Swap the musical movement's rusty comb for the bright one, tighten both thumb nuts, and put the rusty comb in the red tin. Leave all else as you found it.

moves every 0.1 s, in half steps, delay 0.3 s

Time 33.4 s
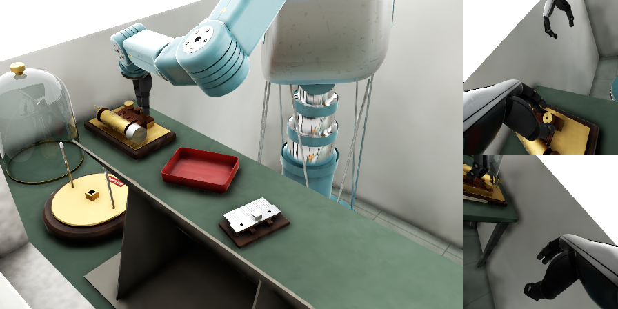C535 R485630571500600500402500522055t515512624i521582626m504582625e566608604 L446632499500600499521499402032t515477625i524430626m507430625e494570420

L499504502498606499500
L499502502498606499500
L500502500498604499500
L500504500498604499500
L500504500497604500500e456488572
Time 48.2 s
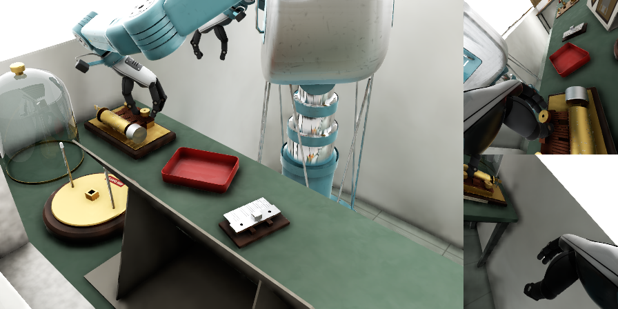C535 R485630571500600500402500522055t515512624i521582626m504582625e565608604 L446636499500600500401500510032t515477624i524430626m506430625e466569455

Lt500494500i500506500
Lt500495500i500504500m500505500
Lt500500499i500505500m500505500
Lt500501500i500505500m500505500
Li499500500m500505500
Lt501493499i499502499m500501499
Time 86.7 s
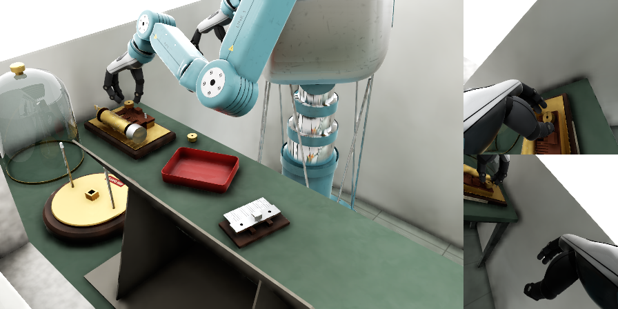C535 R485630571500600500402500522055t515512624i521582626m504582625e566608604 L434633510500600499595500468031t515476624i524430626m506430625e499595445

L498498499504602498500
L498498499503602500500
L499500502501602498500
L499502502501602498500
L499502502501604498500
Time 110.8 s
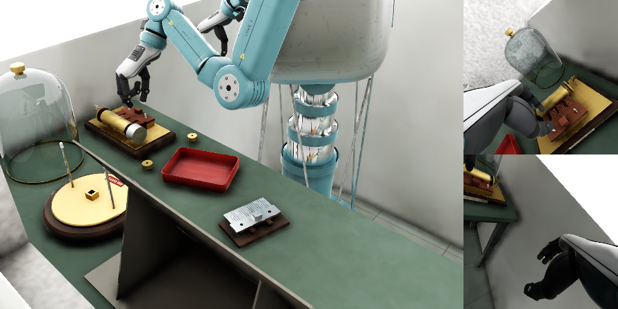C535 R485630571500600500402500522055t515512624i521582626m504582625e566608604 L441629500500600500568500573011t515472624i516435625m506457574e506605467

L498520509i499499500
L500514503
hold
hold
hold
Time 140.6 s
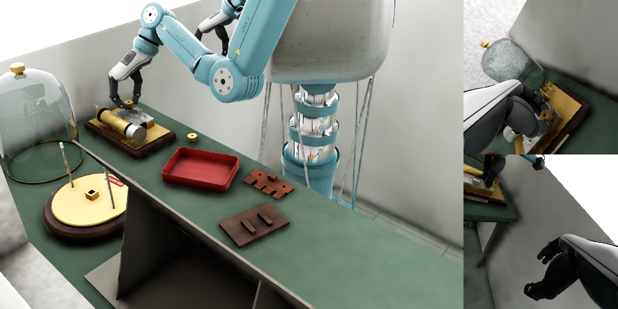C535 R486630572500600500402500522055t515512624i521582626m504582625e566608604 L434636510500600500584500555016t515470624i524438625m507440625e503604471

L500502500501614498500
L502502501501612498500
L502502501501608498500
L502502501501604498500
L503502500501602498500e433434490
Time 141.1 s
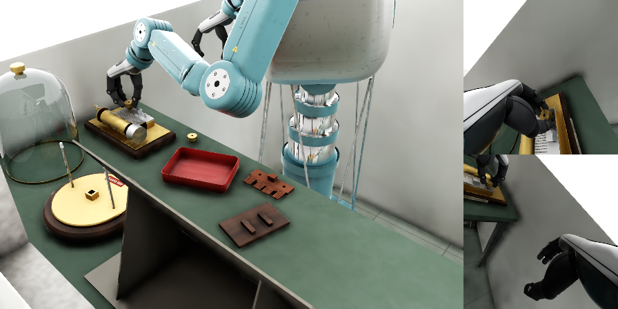C535 R486630572500600500402500522055t515512624i521582626m504582625e566608604 L434636510500600499590500457016t515470624i524438625m507440625e499593442

L501502498501602498500e432444511
L501502498501604498500
L500502500501608498500
L502502501500612500500
L503502500500614500500
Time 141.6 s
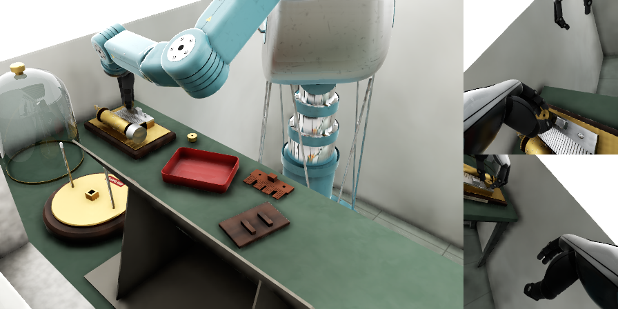C535 R486630572500600500402500522055t515512624i521582626m504582625e566608604 L434636510499600499518499402016t515469624i525438625m507440625e484577435

L503502500498614499500
L503502500497612500500
L503500500497584500500
L501500498498540499500
Lt504481494i497512496m499507498
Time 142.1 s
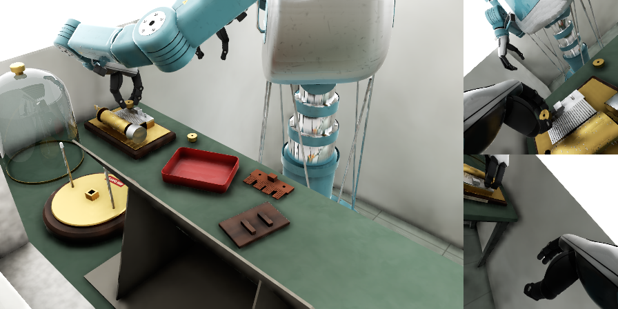C535 R486630572500600500402500522055t515512624i521582626m504582625e566608604 L434636510500600501427500432016t515469624i524438625m507440625e469573457

L501500498499500502500
hold
hold
L500498500t503486496i499509497m500505498
L501494498t501496499i500502499m500501499
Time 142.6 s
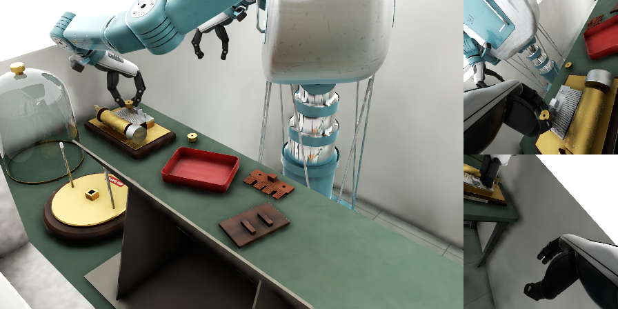C535 R486630572500600500402500522055t515512624i521582626m504582625e566608604 L434636510500600500407500464016t515470624i524438625m506440625e465571467

L501488498t500501500i500499500m500499500
L500486497500492500500t500501500i500498500m500499500
L498488499500454500500t500501500i500498500m500498500e512502451
L500494500499412502500t500502500i500497500m500498500e530514413
L501498498502392501500t500506500i500494500m500492500
L500496500502388501500t500504500
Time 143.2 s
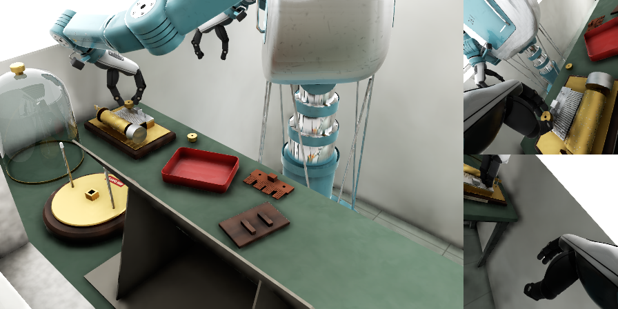C535 R486630572500600500402500522055t515512624i521582626m504582625e566608604 L434634510500600500407500463019t515472624i524437625m506438626e465570466

L500496500502386501500
L499496502502386501500
L500496500502394501500
L500496500503402502500
L500496503503406502500
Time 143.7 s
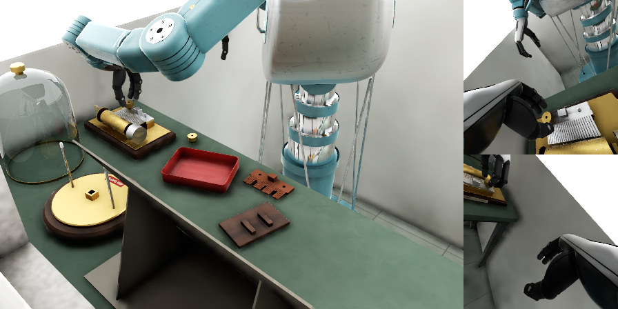C535 R486630572500600500402500522055t515512624i521582626m504582625e566608604 L434633510500600498472498404031t515476624i524431625m506431626e476575442

L502496504502406501500
L500498503502404501500e540546510
L499500502503398502500
L499502502502390501500
L499502502499388502500
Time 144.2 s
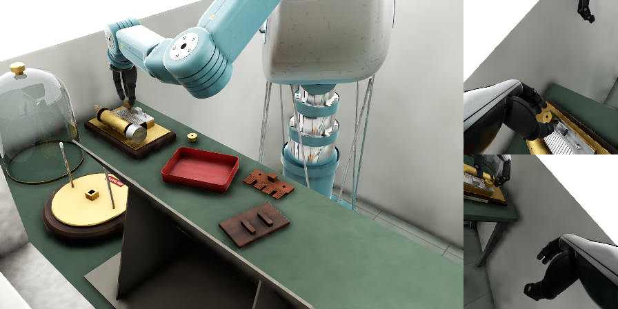C535 R486630572500600500402500522055t515512624i521582626m504582625e566608604 L434632510501600498558498418031t515476624i524430625m506430626e488577431

L499504502499386502500
L500504500499386502500
L500504500499388502500e500542617
L502504501498388499500
L503506502498400499500
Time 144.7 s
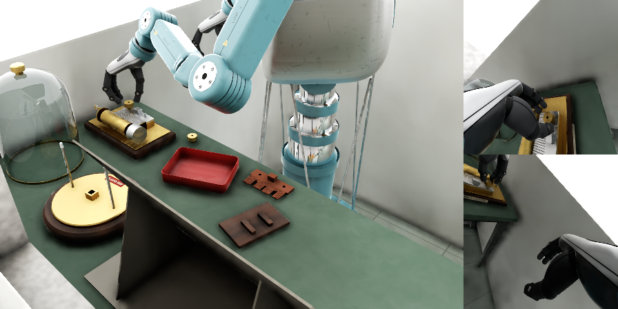C535 R486630572500600500402500522055t515512624i521582626m504582625e566608604 L434633510500600500600500502031t515476624i524430625m506430626e496594447

L503512502498442499500
L502516501
L500512500498498499500
hold
hold
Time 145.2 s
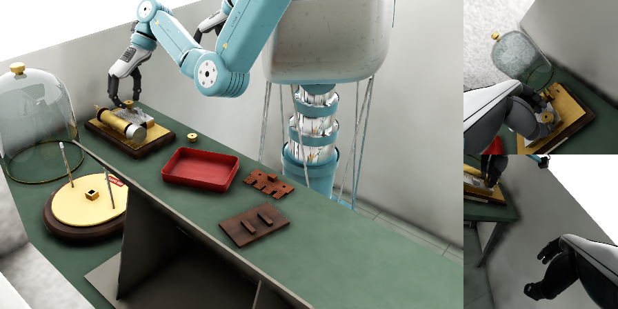C535 R486630572500600500402500522055t515512624i521582626m504582625e566608604 L434634510499600501564500577031t515476624i524430625m506430626e496601473

L502500501
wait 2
Lt500495500i500504500m501504500
Lt500494500i500505500m501506500
Lt500494500i500505500m500506500
Lt500495500i500505500m500506500
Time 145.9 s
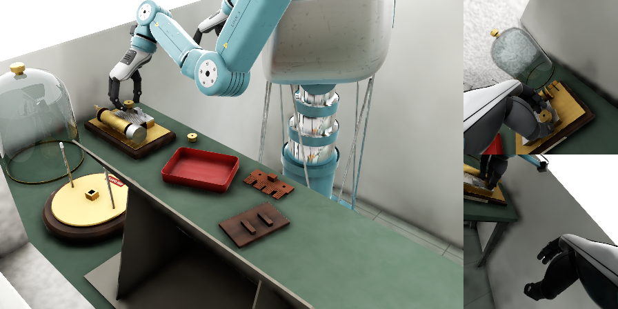C535 R486630572500600500402500522055t515512624i521582626m504582625e566608604 L434636510500600500563500578031t515476624i524430625m506430626e496601474

Lt500501500i500505500m500506500
Li500505500m500501499
Lt501493498i499502499m500504498
Lt502484496i499504498m499506497
Lt502481495i499506498m499508497
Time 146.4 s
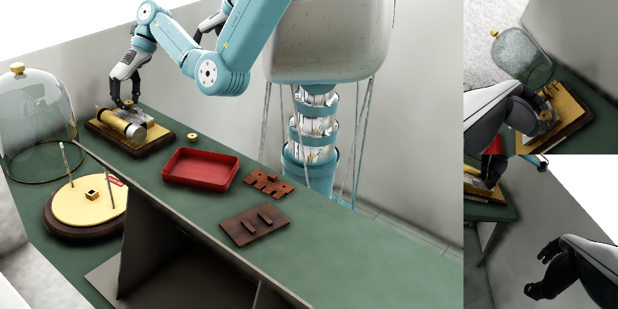C535 R486630572500600500402500522055t515512624i521582626m504582625e566608604 L434636510500600500563500578019t515471625i524437626m507437626e496601474

Lt501485496i499505498
L500500500500512500500i499506498
L498500499500552500500e502494441
L498500499500588500500
L500500500500604500500t501485495
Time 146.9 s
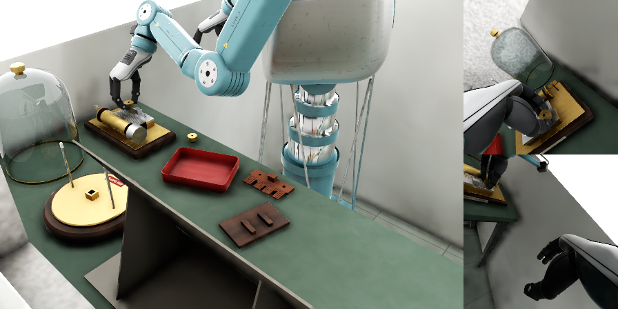C535 R486630572500600500402500522055t515512624i521582626m504582625e566608604 L434636510500600500564500577017t515469624i524438625m506438626e496601474

L500500500500608500500t501483494i499507498m500508496e499464384
L500500500500608500500t501481494i498508498m500510496
L500500500501608498500
L500500500501608498500
L502500501503608500500t500481494i499509497
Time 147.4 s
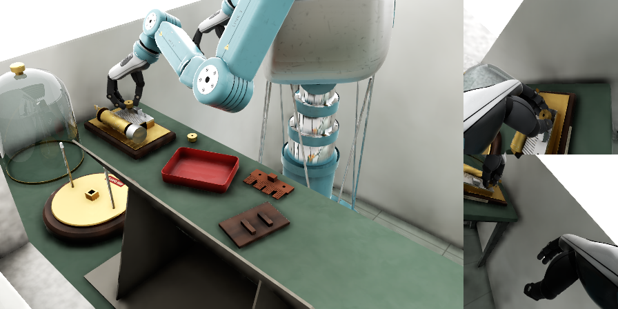C535 R486630572500600500402500522055t515512624i521582626m504582625e566608604 L434636510500600499600500507016t516469624i524438625m506438625e497597452

L502500501503602500500
L502500501501596498500e450430473
L501500498501592498500
L500500497501590498500
L500500500501592498500
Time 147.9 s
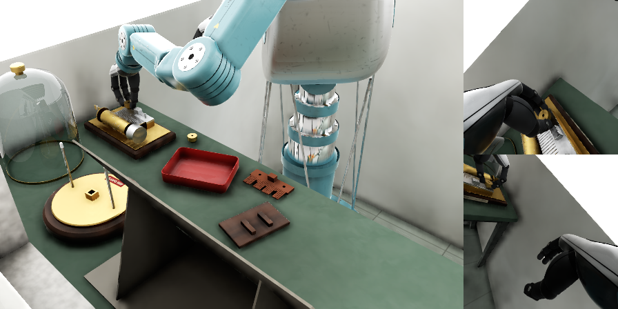C535 R486630572500600500402500522055t515512624i521582626m504582625e566608604 L434636510500600499563499423016t514469624i524438625m506438626e490581433

L500500500501600498500
L502500501500606500500
L502500501500608500500
L502500501500608500500
L502500501500608500500
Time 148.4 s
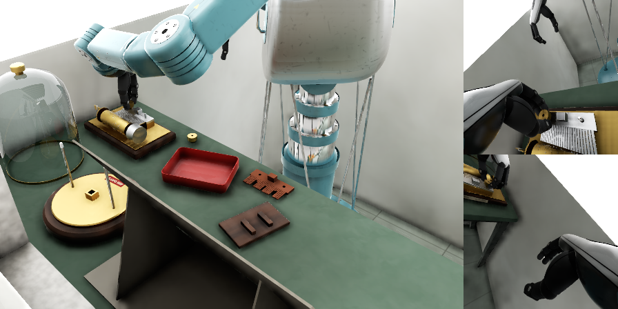C535 R486630572500600500402500522055t515512624i521582626m504582625e566608604 L434636510500600500483500402016t514469624i524438625m506438626e478573438

L502498501498586499500
L502498501497544500500
hold
hold
hold
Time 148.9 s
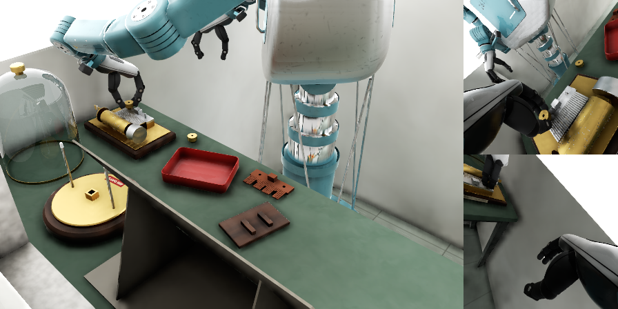C535 R486630572500600500402500522055t515512624i521582626m504582625e566608604 L434636510501600500414501449016t514469624i524439625m506438626e466571461

L502496501t502485496i499505499m500508497
L502492501t501495499i500502500m500503499
L500486500t500501500i500499500m500499500
L500484500500492500500m500499500
L500488500502456501500t500501500i500498500m500498500
L501496498500418500500t500502500i500497500m500497500e532510417
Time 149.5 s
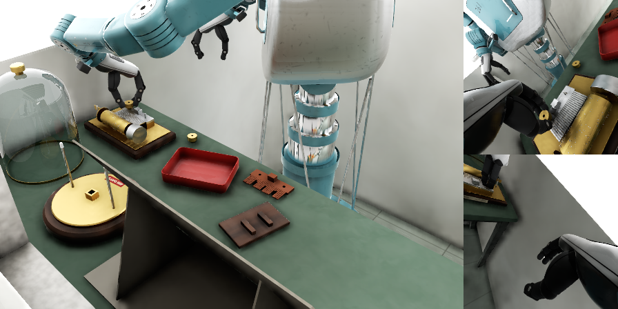C535 R486630572500600500402500522055t515512624i521582626m504582625e566608604 L434636510500600500413500451017t514470625i524439625m506438626e466570462

L500498497500396500500t500506500i500493500m500493500
L500496500500392500500
L500496500502392501500m500497499
L500496500502392501500t501501499i500498500
L502498501502396501500t501500500e552506444
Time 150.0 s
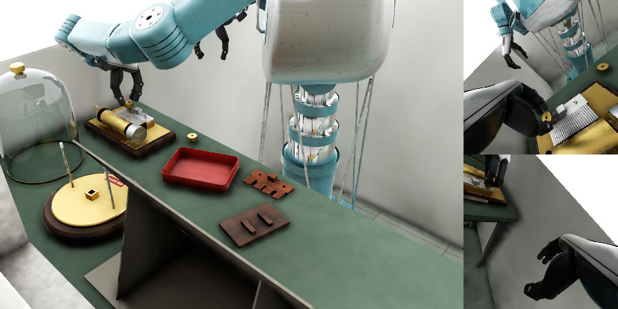C535 R486630572500600500402500522055t515512624i521582626m504582625e566608604 L434633510500600499447499415025t514473625i524435625m506433626e471571448

L502496504503400502500e560536470
L500496503503400502500e566562492
L498498499502398501500
L497500500500394503500
L497502500500392503500
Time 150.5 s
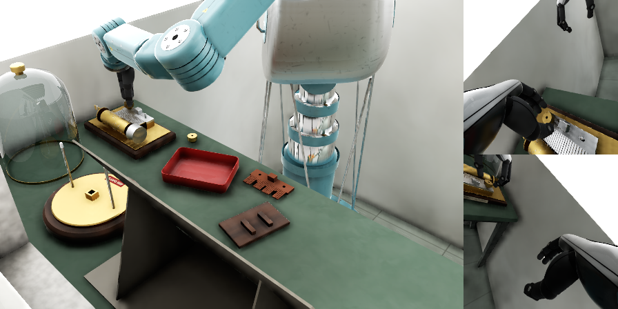C535 R486630572500600500402500522055t515512624i521582626m504582625e566608604 L434632510500600499537499407032t515477624i524430625m506430625e485575432

L499502502500392503500
L500502500499392502500
L500502500499392502500
L499502502499390502500
L499504502497390500500
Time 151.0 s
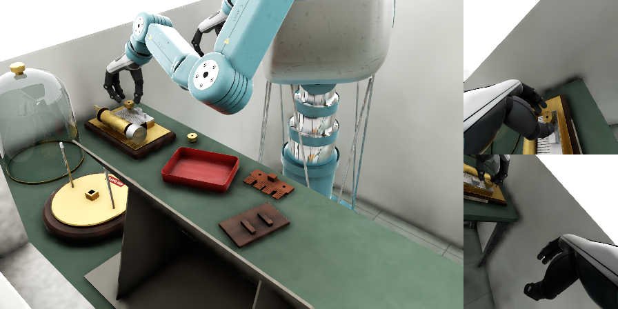C535 R486630572500600500402500522055t515512624i521582626m504582625e566608604 L434633510501600500597499476031t515477625i524430625m506430625e497592442

L502504501497394500500e483510612
L503508502497424500500
L502514501497466500500
L500514500
hold
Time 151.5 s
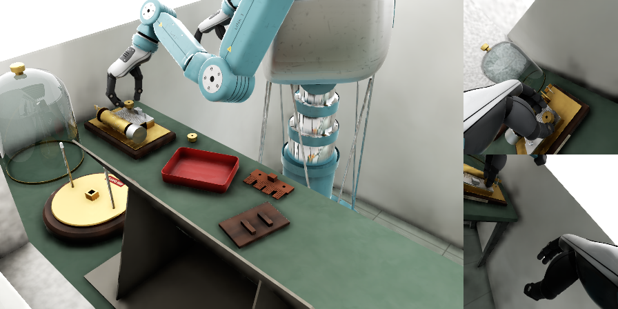C535 R486630572500600500402500522055t515512624i521582626m504582625e566608604 L434634510500600501574499567031t515477625i524430625m506430625e497602471

L500502500500500500500
L500500500
hold
Lt500495500i500503500m500503500
Lt500494500i500504500m500504500
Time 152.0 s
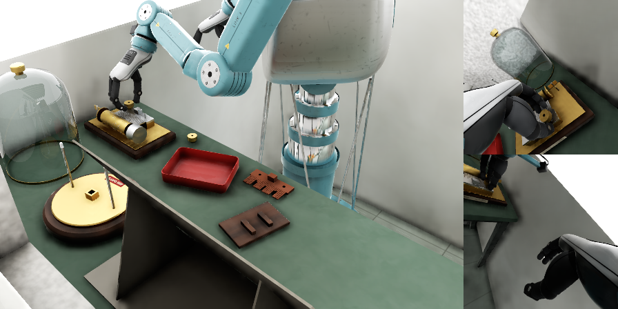C535 R486630572500600500402500522055t515512624i521582626m504582625e566608604 L434636510500600500563500578031t515477625i524430625m506430625e497602475

Lt500494500i500504500m500504500
Lt500495500i500504500m500504500
Lt500500499i500504500m500504500
Lt500501499i500504500m500504500
Li499500500m500505500
Li500499500m500505500
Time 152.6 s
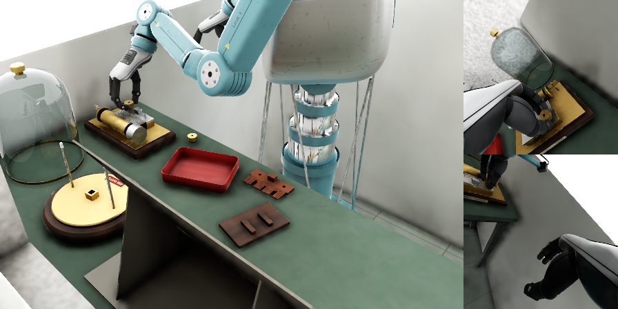C535 R486630572500600500402500522055t515512624i521582626m504582625e566608604 L434636510500600500563500578020t515471625i524435625m506436625e497602475

Lt501496499i500503499m500501499
Lt501489498i499506499m500504498
Lt502484496i499509498m500507497
Lt501488497i499507498m500506497
L500500500500512500500t501488497i499508498m500507497
L499500502500552500500e503496442
L499500502500588500500m499506498
